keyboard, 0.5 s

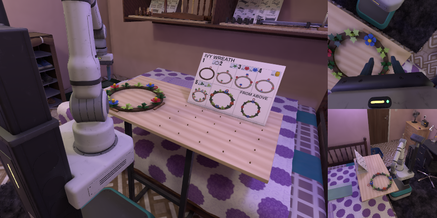R -300 337 944, 0 100 1, -100 0 -4, 50. Base. Camera 506, 2 47 88, 100 -4 0

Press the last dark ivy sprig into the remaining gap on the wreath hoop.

esc
